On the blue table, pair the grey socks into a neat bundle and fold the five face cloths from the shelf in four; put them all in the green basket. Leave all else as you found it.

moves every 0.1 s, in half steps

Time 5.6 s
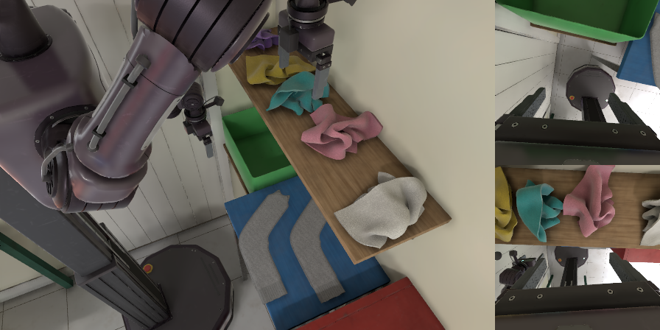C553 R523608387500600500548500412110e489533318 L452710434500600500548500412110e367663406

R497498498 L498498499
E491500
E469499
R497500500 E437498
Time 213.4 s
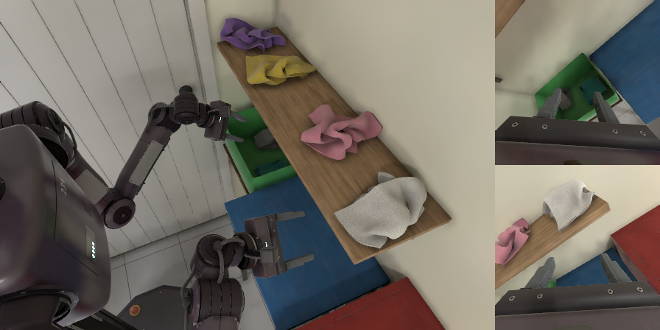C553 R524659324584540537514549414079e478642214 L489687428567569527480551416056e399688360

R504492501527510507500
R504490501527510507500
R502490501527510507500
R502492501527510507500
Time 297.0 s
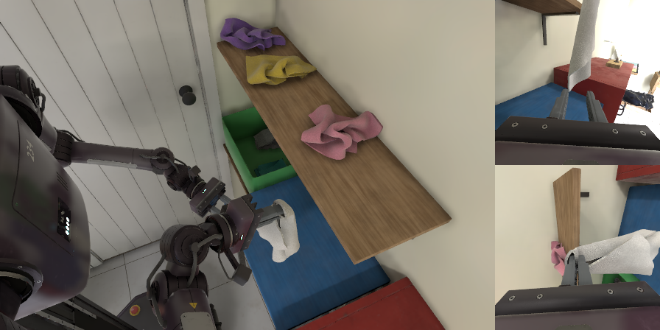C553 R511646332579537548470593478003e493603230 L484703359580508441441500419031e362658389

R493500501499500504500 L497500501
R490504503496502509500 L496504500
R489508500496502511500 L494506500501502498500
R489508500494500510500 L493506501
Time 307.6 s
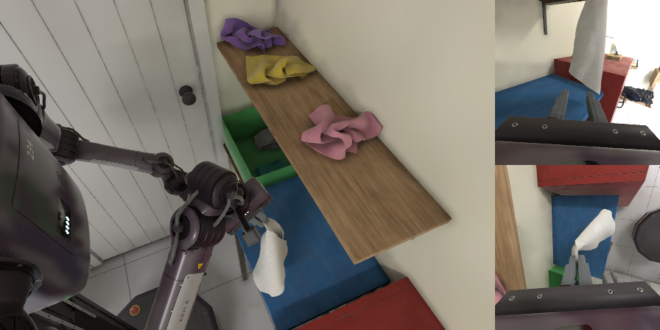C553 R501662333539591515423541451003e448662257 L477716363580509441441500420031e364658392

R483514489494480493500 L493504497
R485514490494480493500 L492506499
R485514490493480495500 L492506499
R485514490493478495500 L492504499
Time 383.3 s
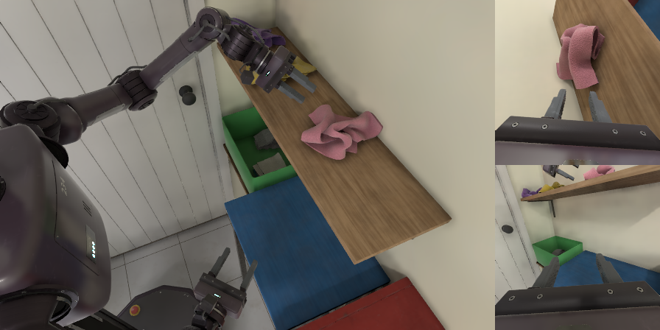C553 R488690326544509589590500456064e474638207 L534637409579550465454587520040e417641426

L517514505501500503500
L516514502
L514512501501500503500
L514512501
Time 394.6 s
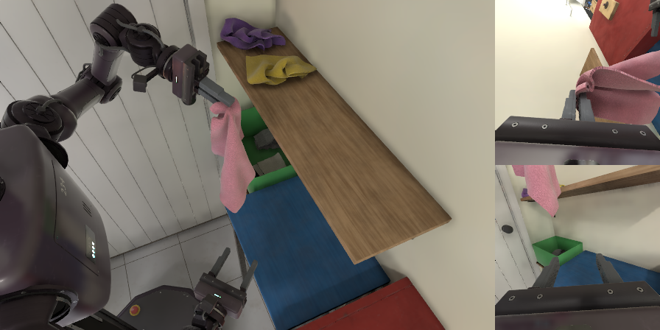C553 R488690326544509589590500456064e474638207 L488608370579531448474595517005e390640434

hold
hold
hold
hold
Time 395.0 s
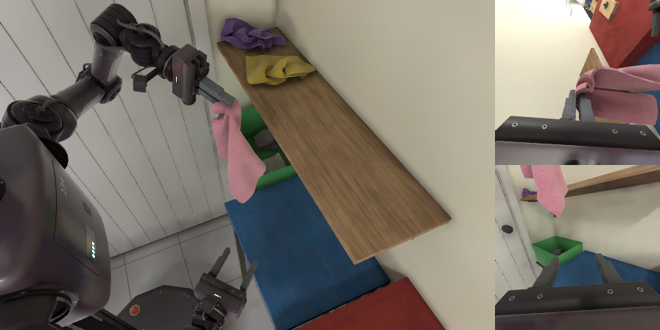C553 R488690326544509589590500456064e474638207 L488608370579531448474595517005e390640434

hold
hold
hold
L499510497
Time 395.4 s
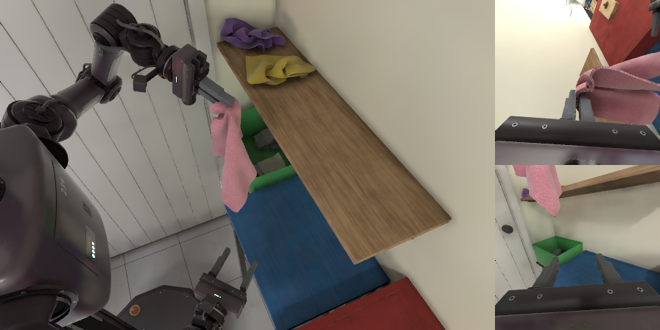C553 R488690326544509589590500456064e474638207 L488608370579531448474595517005e390640434

L501522498
L502536501500502500500
L504546501
L504552500500502500500e484530485
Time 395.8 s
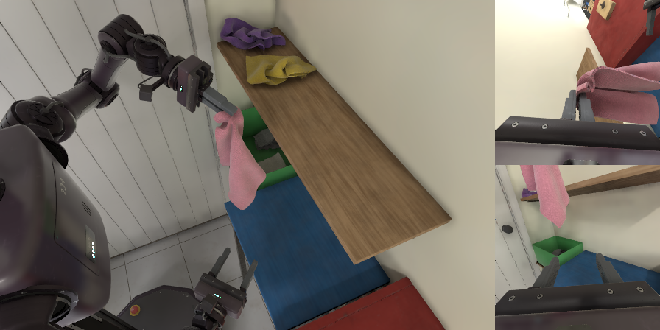C553 R488690326544509589590500456064e474638207 L489616370579531447474595517005e386644433

L504552500502502501500e484532485
L504552500502502501500
L504552500
L504552500502502501500
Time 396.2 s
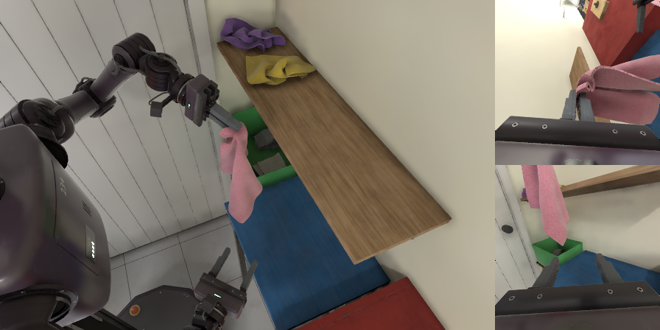C553 R488690326544509589590500456064e474638207 L490628371578532446473595518005e382651429

L504550500
L504552500500502500500
L504550500500502500500
L503546499502502501500
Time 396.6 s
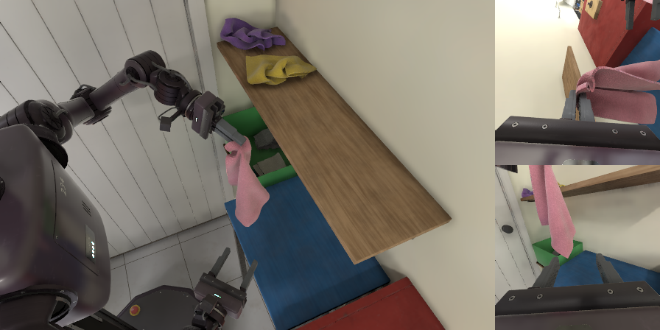C553 R488690326544509589590500456064e474638207 L492639371577533445473594519005e378655427

L503542499
L502532501
L500520500
L498508499
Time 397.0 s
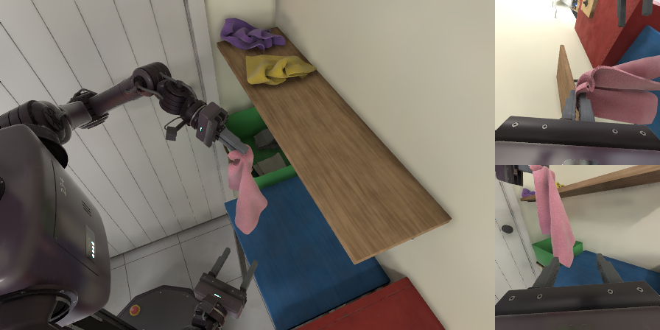C553 R488690326544509589590500456064e474638207 L493647371576534445473594520005e375657425

L498500499500502500500
hold
hold
hold
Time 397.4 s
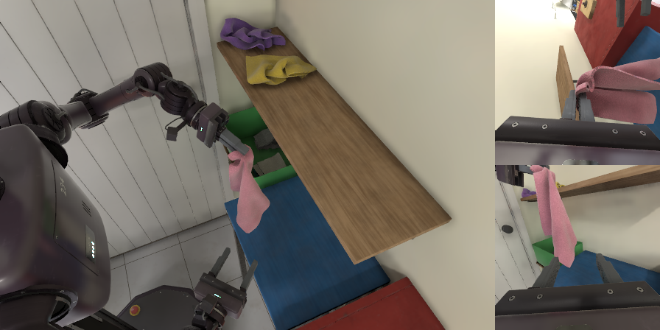C553 R488690326544509589590500456064e474638207 L493647371576534444473594520005e376657425

hold
hold
hold
hold
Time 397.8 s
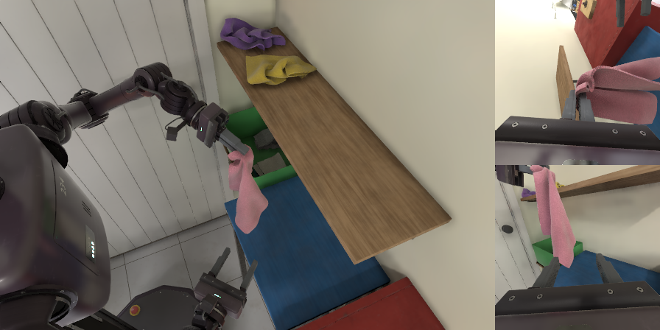C553 R488690326544509589590500456064e474638207 L493647371576534444473594520005e376657425

hold
hold
hold
hold
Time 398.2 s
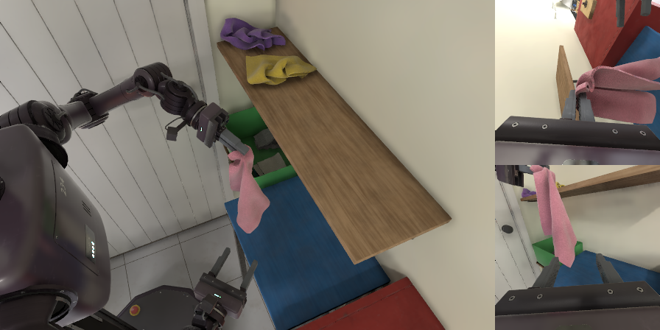C553 R488690326544509589590500456064e474638207 L493647371576534444473594520005e376657425

hold
hold
hold
hold
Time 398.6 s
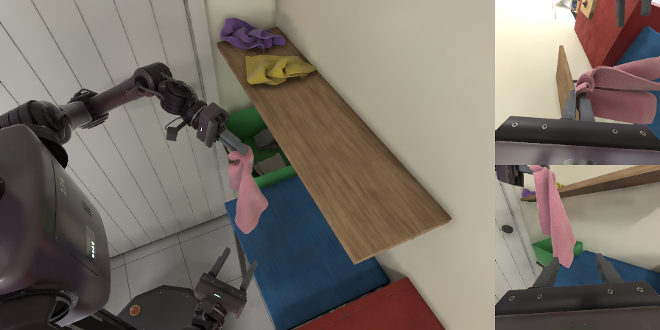C553 R488690326544509589590500456064e474638207 L493647371576534444473594520005e376657425

hold
hold
hold
hold
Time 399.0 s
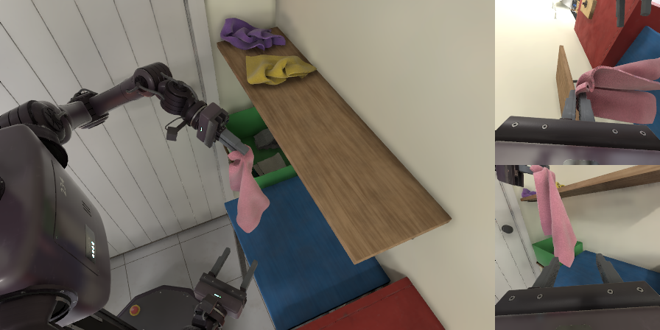C553 R488690326544509589590500456064e474638207 L493647371576534444473594520005e376657425

hold
hold
hold
hold
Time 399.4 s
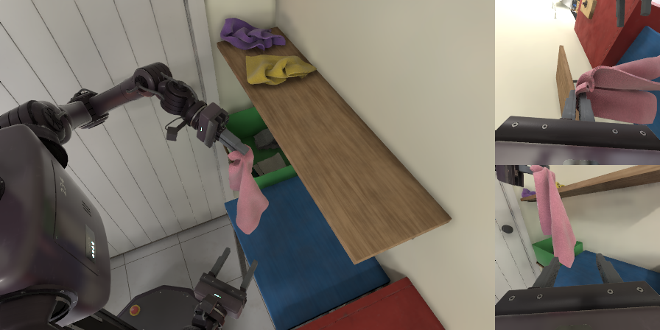C553 R488690326544509589590500456064e474638207 L493647371576534444473594520005e376657425

hold
hold
hold
hold
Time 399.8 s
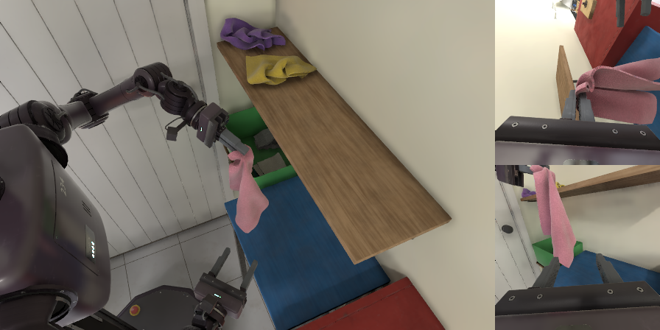C553 R488690326544509589590500456064e474638207 L493647371576534444473594520005e376657425

hold
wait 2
R497502501502502501467 L499502497501496498500
R498504506502504501500 L502504494501492498500
R496506511500506500500 L506506491500488500500
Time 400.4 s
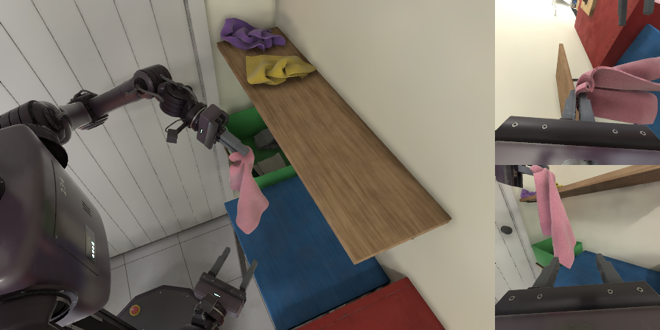C553 R488691326545509589589500454064e474640209 L493648371578534447473594520005e375658424

R495508513500508500500 L507508492500484500500
R494508515500508500500 L507510492500482500500
R494506515501508498500 L507510492501482498500
R494508515500510500500 L507510492501484498500
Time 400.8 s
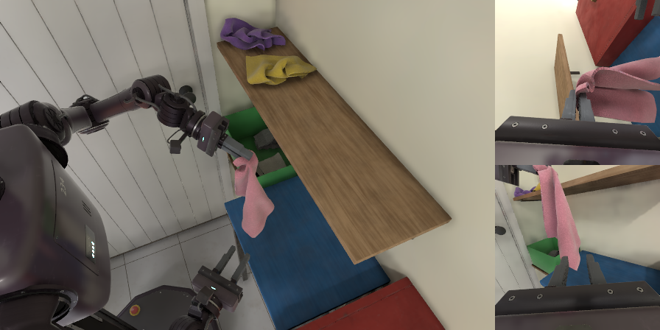C553 R487692330551508586586500449031e476646213 L496650369584534457470594516005e375661422

R494510515500510500500 L508508490500484500500
R494508515500508500500 L508508490500482500500
R494508515500508500500 L507510492500482500500
R494508515500508500500 L507510492498482499500
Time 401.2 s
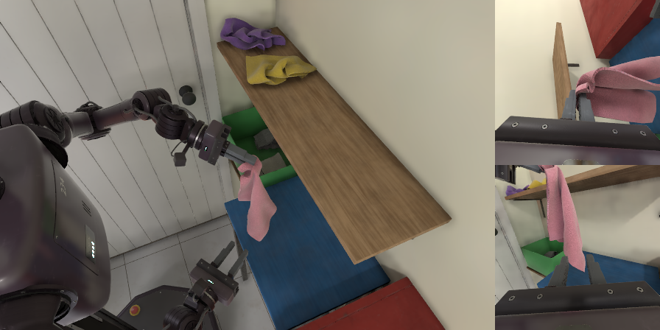C553 R486695333556509582583500444031e476653219 L498652367588534468468594512005e377665419

R494508515500508500500 L507508492498482499500
R494508515500510500500 L507508492501482498500
R494510515500510500500 L507510492501482498500
R494508515500508500500e485532520 L507510492500482500500
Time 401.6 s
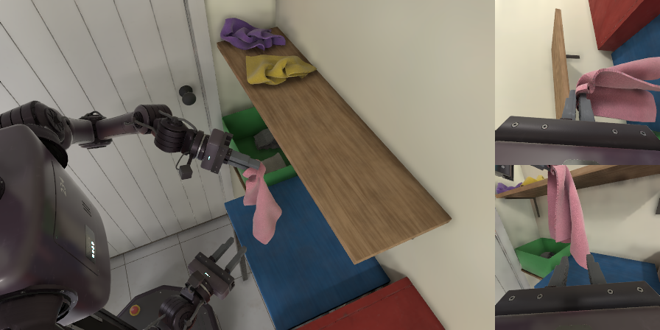C553 R485697337562509578579501438031e474659225 L500655366592533480467594508005e378670414

R494508515500508500500e481532516 L507508492500484500500
R494508515500508500500e479532520 L508506490501484498500
R494508515500510500500e479532520 L506508491498482499500
R495510513500510500500e477532519 L506508491498482499500
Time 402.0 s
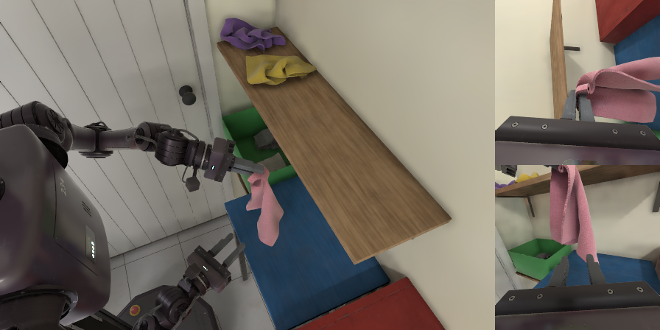C553 R485699340567509574574500433031e470667229 L502657364594534492467594503005e379674409

R494508515500508500500e477530519 L507510492500482500500
R494508515500508500500e477528521 L509508493501482498500
R495508513500508500500e475526520 L507510494498482499500
R495508513501508498500e474524517 L504510495498482499500
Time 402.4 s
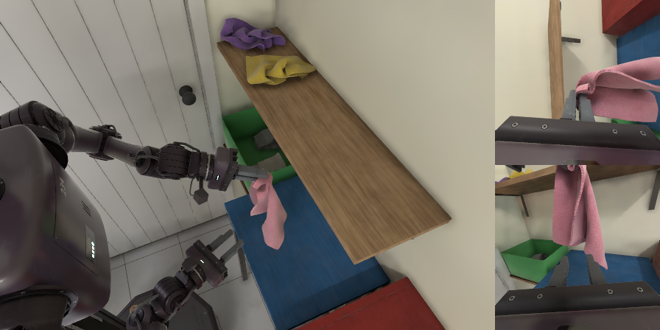C553 R484701344571509570570501428031e464673233 L504659363594534504466594499005e385674409

R496506511501508498500e476522516 L501508496500484500500
R494504509e478516511 L501506498500488500500
R496502505500504500500e483512504 L501504498500492500500
Re490506503
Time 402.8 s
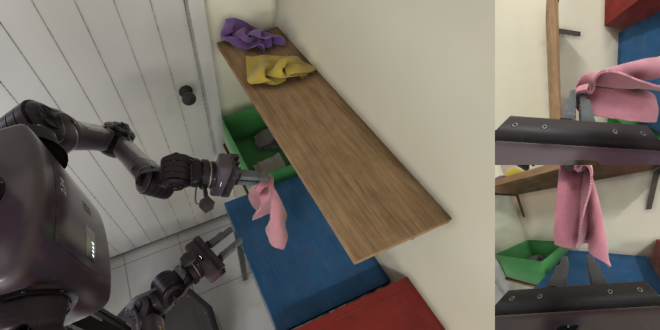C553 R483702346574508566567500425031e459677235 L505661362593534512466594496005e394673410

R497500501
hold
hold
hold
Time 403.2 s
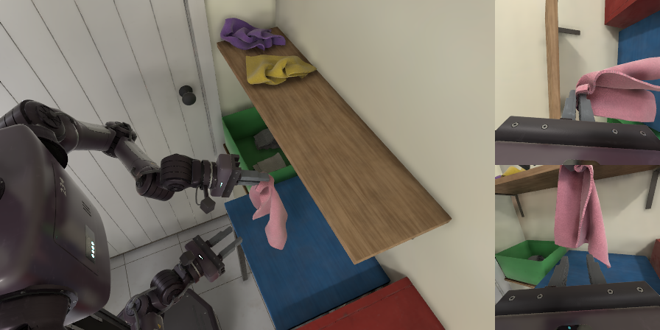C553 R483703346575508566566500425031e459677236 L505661362593534512466594496005e395673410

hold
L497498497
L498498495
hold
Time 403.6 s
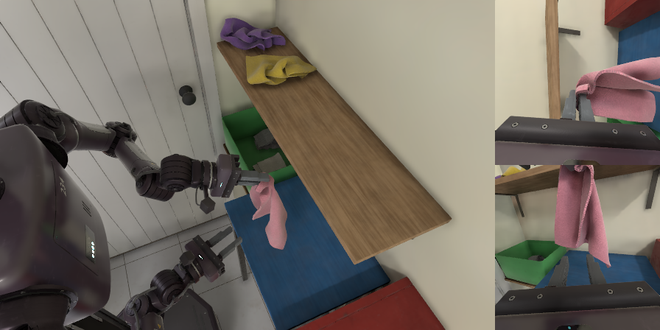C553 R483703346575508566566500425031e459677236 L505661362593534512466594496005e395673409

hold
hold
hold
hold
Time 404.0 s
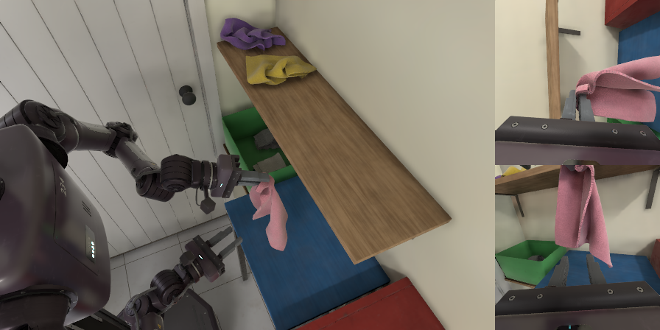C553 R483703346575508566566500425031e459677236 L505661362593534512466594496005e396673409

hold
hold
hold
hold
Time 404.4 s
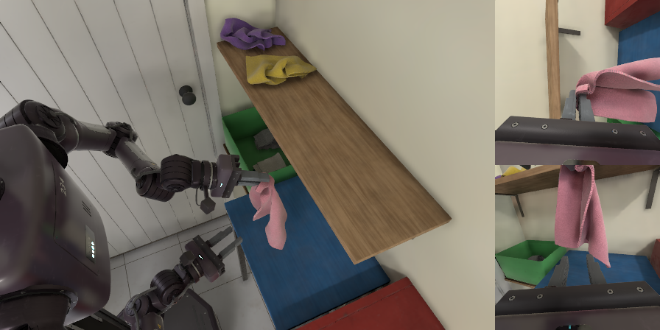C553 R483703346575508566566500425031e459677236 L505661362593534512466594496005e395673409

hold
hold
hold
hold
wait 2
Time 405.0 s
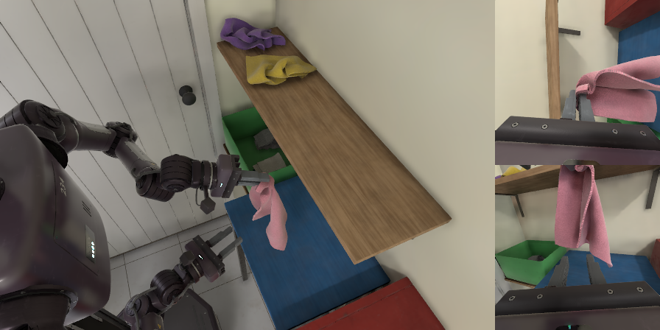C553 R483703346575508566566500425031e459677236 L505661362593534512466594496005e395673409

hold
hold
hold
hold
